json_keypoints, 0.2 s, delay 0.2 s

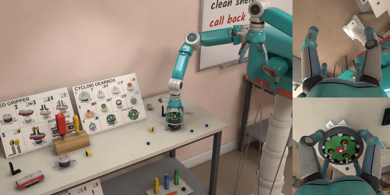R 439 -417 77, 0 0 -100, -100 -10 0, 100, tips 0 -58 123, 56 0 124, 0 56 123, -57 0 123. L 409 92 607, 0 0 -100, 0 -100 0, 126, tips 0 73 123, 73 0 123, 0 -73 123, -73 0 123. Base. Camera 1551 1070 1151, -47 -76 -45, -85 53 -1
{"right": {"points": [439.8, -416.6, 196.7, 499.1, -410.6, 76.5, 379.6, -422.5, 76.9], "thumb": [0.0, -57.5, 123.1], "index": [56.4, 0.0, 123.7], "middle": [0.0, 55.9, 123.3], "ring": [-56.7, 0.0, 123.3]}, "left": {"points": [409.4, 92.3, 727.1, 409.2, 19.3, 607.1, 409.2, 165.4, 607.1], "thumb": [0.0, 72.7, 123.1], "index": [72.8, 0.0, 123.1], "middle": [0.0, -72.8, 123.1], "ring": [-72.8, 0.0, 123.1]}, "base": [0.0, 0.0, 0.000]}

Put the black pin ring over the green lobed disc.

{"right": {"points": [439.8, -415.8, 194.6, 501.8, -409.4, 74.5, 377.1, -421.8, 74.8], "thumb": [0.0, -60.9, 123.5], "index": [59.0, 0.0, 123.7], "middle": [0.0, 59.5, 123.5], "ring": [-59.2, 0.0, 123.3]}, "left": {"points": [409.5, 92.4, 727.0, 409.3, 19.4, 607.0, 409.3, 165.5, 607.1]}}
